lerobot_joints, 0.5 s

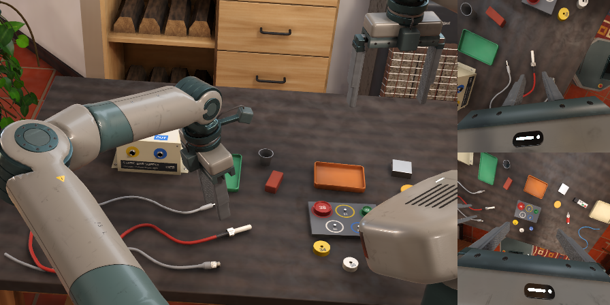R joints 121 24 -106 66 -63 98 -139, 700 -174 313, 0 0 -100, 0 -100 0, 128. L joints 106 32 -108 91 106 -70 -15, 672 147 98, 6 -18 -98, -94 -34 1, 45. Torso joints 593. Camera -367 334 1015, 79 -16 -60, -16 -99 5
{"right_j1.pos": 120.6, "right_j2.pos": 23.8, "right_j3.pos": -106.1, "right_j4.pos": 66.3, "right_j5.pos": -63.1, "right_j6.pos": 98.0, "right_j7.pos": -139.3, "right_grip.pos": 100, "left_j1.pos": 105.9, "left_j2.pos": 31.7, "left_j3.pos": -108.1, "left_j4.pos": 91.0, "left_j5.pos": 106.2, "left_j6.pos": -70.4, "left_j7.pos": -14.6, "left_grip.pos": 35, "t1.pos": 593.1}

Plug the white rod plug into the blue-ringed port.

{"right_j1.pos": 120.6, "right_j2.pos": 23.9, "right_j3.pos": -106.1, "right_j4.pos": 66.4, "right_j5.pos": -63.1, "right_j6.pos": 98.0, "right_j7.pos": -139.3, "right_grip.pos": 100, "left_j1.pos": 102.8, "left_j2.pos": 31.3, "left_j3.pos": -108.0, "left_j4.pos": 90.8, "left_j5.pos": 103.7, "left_j6.pos": -67.9, "left_j7.pos": -16.7, "left_grip.pos": 35, "t1.pos": 593.1}
